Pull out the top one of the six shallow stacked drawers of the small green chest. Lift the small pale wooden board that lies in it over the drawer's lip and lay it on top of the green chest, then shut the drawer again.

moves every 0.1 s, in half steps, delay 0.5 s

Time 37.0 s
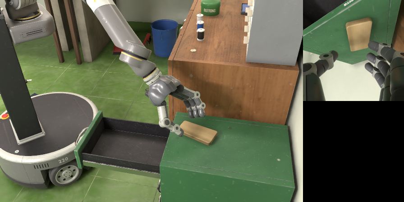C537 R519673452558577475562477575061t500455676i530538678m500538678r470538678e425574541

R396502520493472504500t500510497i500491498m500492498r500492498
R397504521491472502500t500503500i500498500m500499500r500499500e443460482
R402506520490470504500t500512497i500495499m500495499r500495499e443466482
R404506520487470504500t500499502i500503501m500502501r500502501e448470485
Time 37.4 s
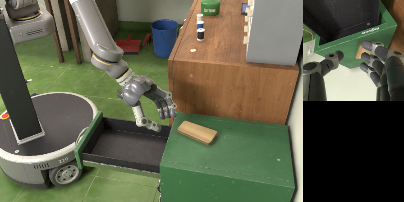C537 R496673457558580484550481585037t500468676i530526678m500527678r470527678e413560537

R410506521486470502500
R416508521486470502500
R423512520484470501500
R427512518483470499500t500499500i500501500
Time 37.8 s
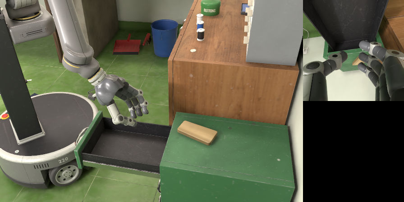C537 R474674462559580491532487594025t500475675i530521677m500523677r470523677e401550534

R433512519482470501500
R437514517480470502500
R444516516479470501500
R447518514479470501500
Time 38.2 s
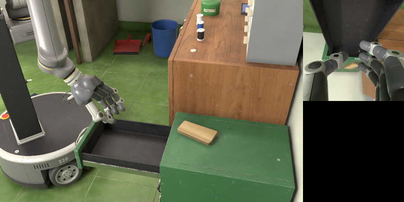C537 R455675467559580495509499600026t500475676i530523678m500524678r470524678e391545532

R451518512477470502500
R457518512477470502500
R461520511477472502500
R466522510477472502500
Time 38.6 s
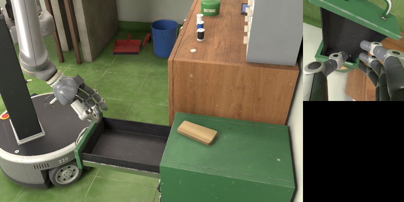C537 R440678471560580496486515598027t500474676i530524678m500524678r470524678e385543530

R468524510476472500500e510510496
R471524507474472502500e513512496
R477524508476474503500
R480524505476474503500
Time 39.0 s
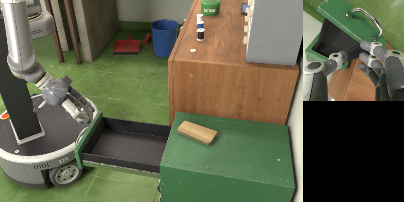C537 R430682474560580496465531588027t500474676i530524678m500524678r470524678e381543528

R483526505474474505500
R484528504474474505500
R487528504474474505500
R490528501474474505500
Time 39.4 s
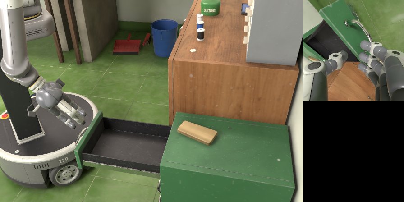C537 R423688476560580494447546571027t500474676i530524678m500524678r470524678e382546527

R493528501474476505500
R496526501477480505500
R499520501481484504500
R500514500487490504500
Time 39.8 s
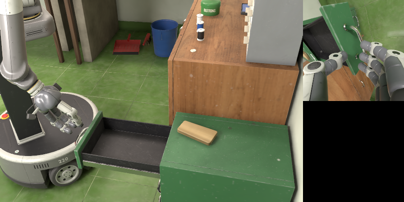C537 R420693477559580491434555552027t500474676i530524678m500524678r470524678e383548525

R499506499493496501500
hold
R500500500500500500500
R500500500
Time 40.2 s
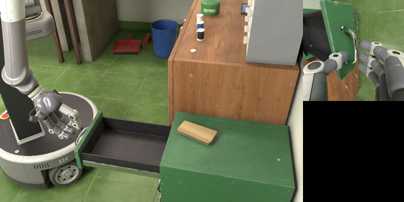C537 R418700477558580486424560526027t500474676i530524678m500524678r470524678e386553523

R503500500
R516498496
R533498491
R547500489
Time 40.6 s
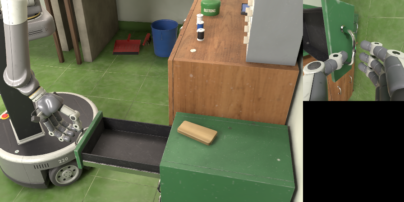C537 R418701477558580484423560520027t500474676i530524678m500524678r470524678e387554522

R557502485500500497500
R580502480
R596502477499500496500m500498500e528518504
R604502474497500494500
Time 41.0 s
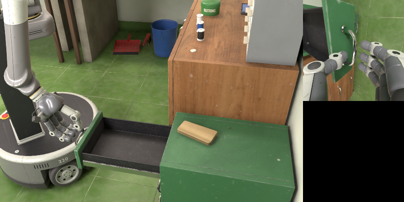C537 R420701476558580485423560520027t500474676i530524678m500524678r470524678e388554523

R604502474497500494500
R603502473497500494500m500498501
R603500473
R603502473499502496500
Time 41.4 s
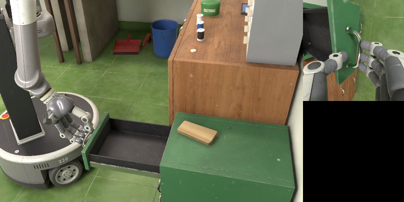C537 R434701473559579485423561520028t500474676i530524678m500525678r470524678e394557524

R603502473497502494500
R601502474497500494500
R600502476497500494500e527544500
R586502478497500494500
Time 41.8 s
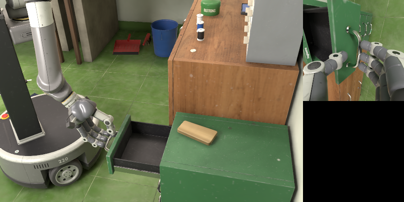C537 R457701467562577484425564519027t500474676i530524678m500524678r470524678e402563525

R569502483
R550500486
R537500490m500501500
R530500491
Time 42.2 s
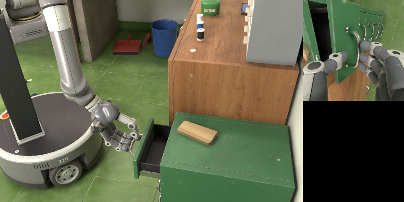C537 R476701462564575484427566519026t500474676i530524678m500523678r470524678e408569526

R524500494
R513500496499502499500
hold
hold
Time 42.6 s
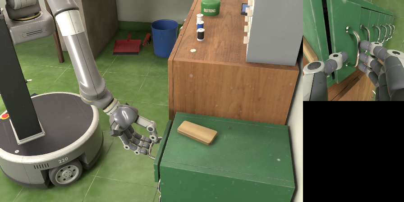C537 R492701458565574484428567519026t500474676i530524678m500523678r470524678e413577527

hold
R487490504t500496500i500504500m500504500r500504500
R473478506t500495500i500505500m500505500r500505500
R460462510
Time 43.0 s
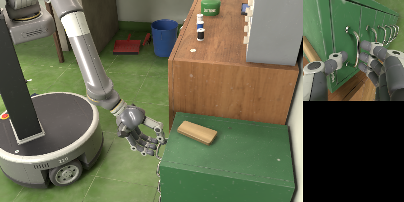C537 R497701456566573483429568519027t500474676i530524678m500524678r470524678e415580527

R451450512t500497500i500503500m500503500r500503500
R449434512t500490500i500510500m500510500r500510500
R454424512t500482500i500518500m500518500r500518500
R461426511t500480500i500520500m500520500r500520500
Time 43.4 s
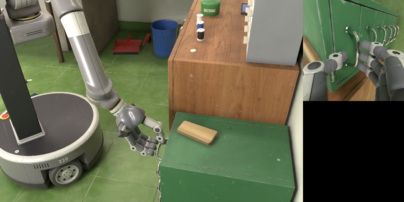C537 R495700457566573482429568519030t500472676i530526678m500526678r470526678e413577528

R467436509t500485500r500514500
R474452505
R484470504e483474505
R493486501
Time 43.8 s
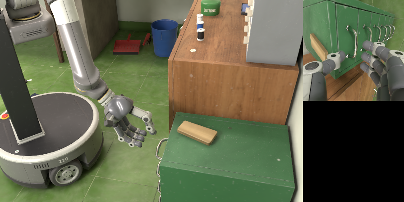C537 R485687459566573482429568519045t500465676i530533678m500533678r470534678e407561531

hold
hold
hold
hold
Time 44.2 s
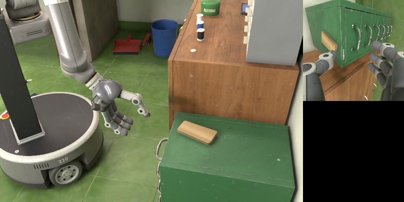C537 R478676461566573482429568519077t500449676i530549678m500549678r470550678e404553534

hold
hold
hold
hold
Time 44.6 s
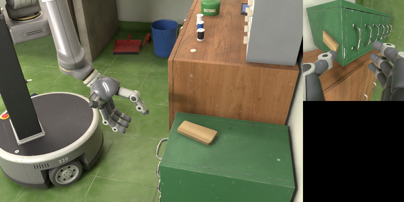C537 R478674461566573482429568519079t500448676i530550678m500550678r470550678e402551534

hold
hold
hold
hold
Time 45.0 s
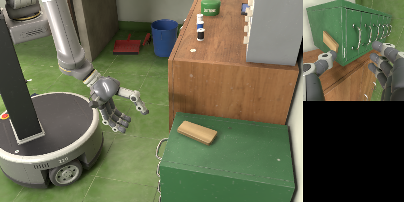C537 R478674461566573482429568519079t500448676i530550678m500550678r470550678e403551534

hold
hold
hold
hold
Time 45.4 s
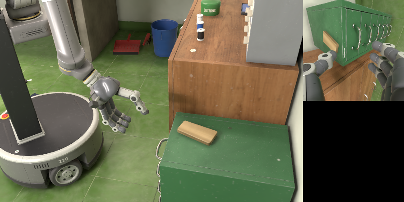C537 R478674461566573482429568519079t500448676i530550678m500550678r470550678e403551534

done
